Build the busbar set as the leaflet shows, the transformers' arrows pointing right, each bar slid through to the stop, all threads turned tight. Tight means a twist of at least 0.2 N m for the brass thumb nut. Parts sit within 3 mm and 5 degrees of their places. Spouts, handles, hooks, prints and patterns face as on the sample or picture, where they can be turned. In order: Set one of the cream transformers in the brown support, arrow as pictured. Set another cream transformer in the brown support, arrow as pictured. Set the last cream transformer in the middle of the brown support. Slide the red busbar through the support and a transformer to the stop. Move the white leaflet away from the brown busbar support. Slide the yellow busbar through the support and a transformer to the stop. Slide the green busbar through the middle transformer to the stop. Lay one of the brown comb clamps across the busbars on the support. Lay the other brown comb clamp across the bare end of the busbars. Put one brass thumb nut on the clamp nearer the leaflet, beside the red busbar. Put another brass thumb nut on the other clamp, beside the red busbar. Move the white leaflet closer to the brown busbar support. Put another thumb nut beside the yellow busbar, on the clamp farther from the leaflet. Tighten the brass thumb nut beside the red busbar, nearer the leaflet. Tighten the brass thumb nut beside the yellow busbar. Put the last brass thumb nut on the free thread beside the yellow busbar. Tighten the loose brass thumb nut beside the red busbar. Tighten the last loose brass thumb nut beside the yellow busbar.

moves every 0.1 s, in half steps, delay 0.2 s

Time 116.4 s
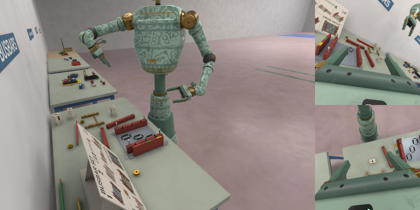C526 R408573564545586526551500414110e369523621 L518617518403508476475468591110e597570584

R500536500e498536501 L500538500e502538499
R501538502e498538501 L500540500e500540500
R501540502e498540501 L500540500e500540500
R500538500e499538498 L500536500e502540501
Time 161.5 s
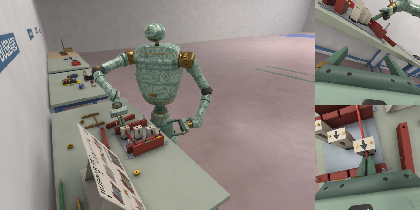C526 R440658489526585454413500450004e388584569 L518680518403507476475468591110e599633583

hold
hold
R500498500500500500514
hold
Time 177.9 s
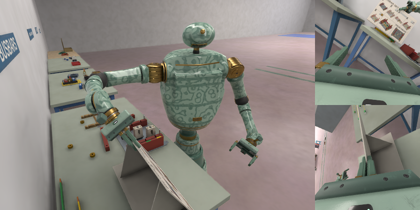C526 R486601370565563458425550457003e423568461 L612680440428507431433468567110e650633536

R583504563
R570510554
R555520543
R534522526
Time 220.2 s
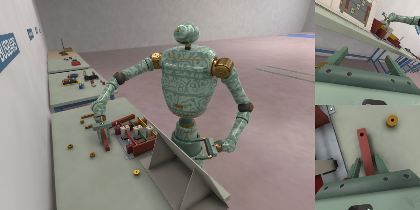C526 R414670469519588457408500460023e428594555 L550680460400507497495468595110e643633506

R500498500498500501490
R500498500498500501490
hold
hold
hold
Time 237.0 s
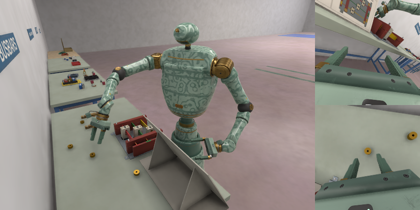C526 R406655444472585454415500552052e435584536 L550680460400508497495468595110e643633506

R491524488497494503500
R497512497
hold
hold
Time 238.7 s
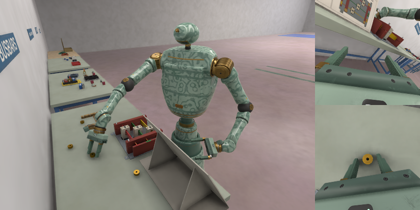C526 R403670440473583451412500548052e447597527 L550680460400507497495468595110e643633506

R500498500500500500460
R502498499500500500490
R500498500500500500490
R498498501500500500490
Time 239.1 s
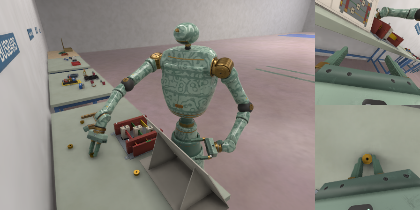C526 R403670440474583451412500548026e447597527 L550680460400507497495468595110e643633506

hold
R501500502
hold
hold
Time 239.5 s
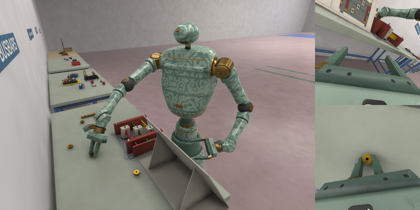C526 R403670440474583451412500548026e447597527 L550680460400507497495468595110e643633506

hold
R500490500
R502480501
R515464502500494500500
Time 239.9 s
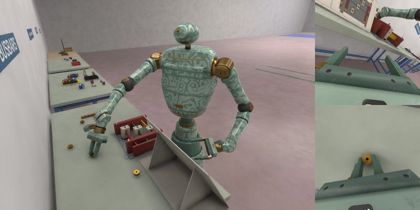C526 R403670440474583451412500548026e447596527 L550680460400507497495468595110e643633506

R528452503500488500500
R553446506499484498500
R577446510499480498500
R588448512502476499500
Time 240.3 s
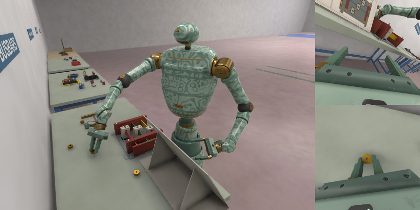C526 R408662441476583449410500543026e437588534 L550680460400507497495468595110e643633506

R592452513502474499500
R596454512500474500500
R597456514500474500500e487464512
R597460514501476498500e493466504
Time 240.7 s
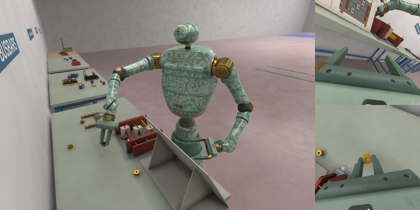C526 R427651443485583446403500526026e431580541 L550680460400507497495468595110e643633506

R594466512501476498500
R583478509500478500500
R568488507500482500500
R543502505500488500500
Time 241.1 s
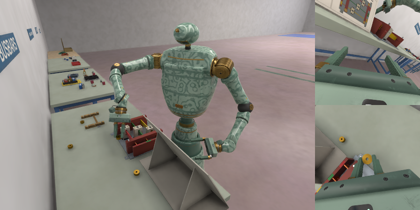C526 R447643445495583445400500508026e430574541 L550680460400507497495468595110e643633506

R521510503500494500500
R509510502
R502502501
hold
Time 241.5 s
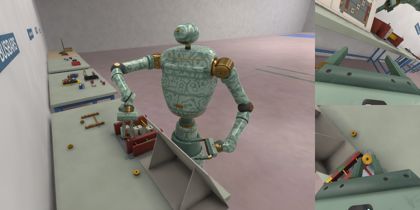C526 R456644446499583445400500501026e431575540 L550680460400507497495468595110e643633506

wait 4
R498498501
hold
hold
hold
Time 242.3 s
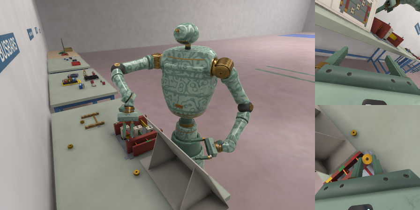C526 R455644446499583445400500501026e431575540 L550680460400507497495468595110e643633506

R501506502500498500500
R501512502
R501514502
R502512499
R502512499
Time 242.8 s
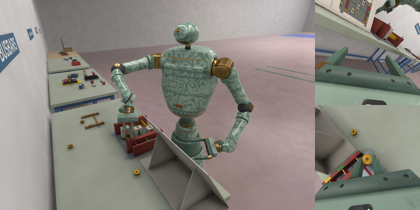C526 R455646446500583445400500500026e431576540 L550680460400507497495468595110e643633506

R500510500
R501506502
hold
R501506502500500500500
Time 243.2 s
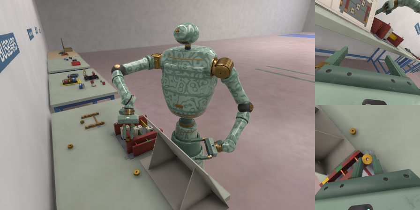C526 R455648446500583445400500500026e431577540 L550680460400507497495468595110e643633506

hold
R500506500500500500514
hold
hold
hold
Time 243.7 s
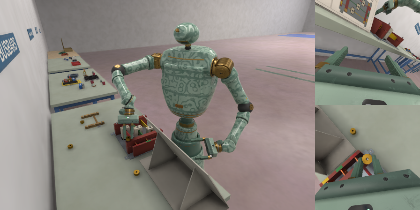C526 R455649446500583445400500500040e431578540 L550680460400507497495468595110e643633506

R501496502
R501486502
R499472502
R493456506500502500500
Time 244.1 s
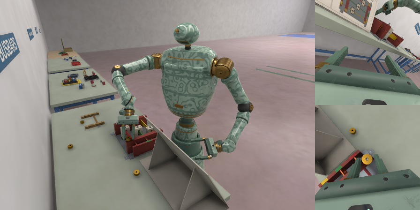C526 R455648446500583445400500500040e431577540 L550680460400507497495468595110e643633506

R483450515500506500500
R456466537500514500500e477472539
R428492556500520500512e469484564
R417506568500522500500e471498570
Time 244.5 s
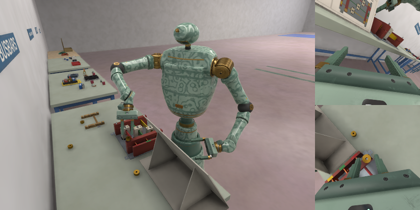C526 R453639449498583444400500504040e428571545 L550680460400507497495468595110e643634506

R415512568500524500500e475504571
R415518568500524500500e480506572
R417518568500524500500
R415520570502524499500
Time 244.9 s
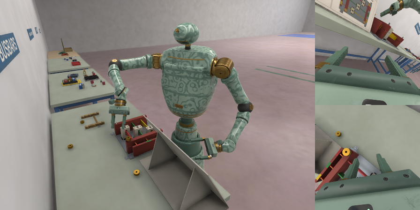C526 R434641464488583445402500521052e422572562 L550680460400507497495468595110e643633506

R415520570502524499500
R417520568500524500500
R417520568500524500500
R415520568501524502500e499500552
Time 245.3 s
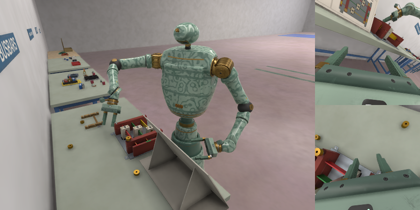C526 R416645479479583449408501539052e421574576 L550680460400507497495468595110e643633506

R417520570501524502500e501500543
R417518568500524500500e503502543
R417520570500524500500e504504538
R417520570500524500500e504504532
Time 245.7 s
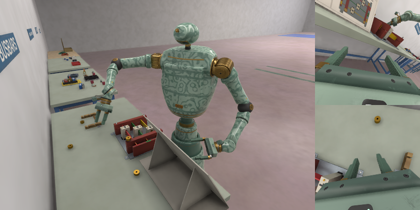C526 R397650495470583453416500555052e421574587 L550680460400507497495468595110e643633506

R417520570500524500500e503504526
R417518570501524502500
R417518568501524502500
R417518570500524500500
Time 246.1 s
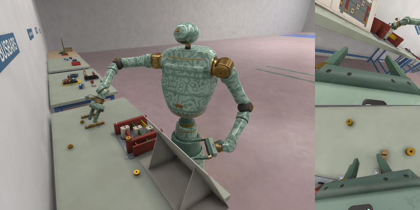C526 R379655511462583459428501569052e422576593 L550680460400507497495468595110e643634506

R421518567500522500500
R431516558501520502500
R444514548501516502500
R461508533500512500500
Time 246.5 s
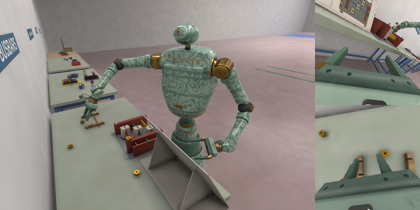C526 R361659526455583467441501581052e422578595 L550680460400507497495468595110e643634506

R476504519
R490500509501502502500
R499500502501502502500
hold
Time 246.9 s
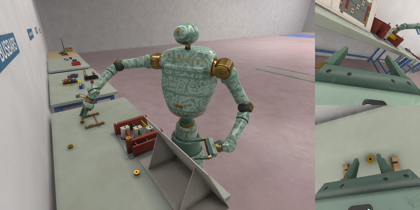C526 R353661532453583470447501585052e422579594 L550680460400507497495468595110e643634506

hold
R500508500
R501520502
R499532502
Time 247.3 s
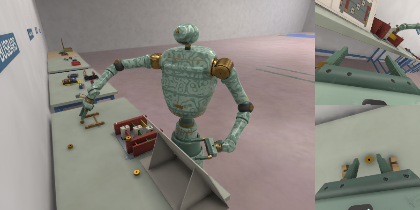C526 R353661532452583470448500585052e422579594 L550680460400507497495468595110e643634506

R498540501e500514475
R500534500
R500522500
hold
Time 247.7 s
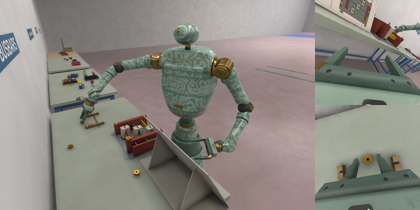C526 R353668532452583470448500585052e422582589 L550680460400507497495468595110e643633506

hold
R502498499500500500460
R502500499500500500460
R500500500500500500460
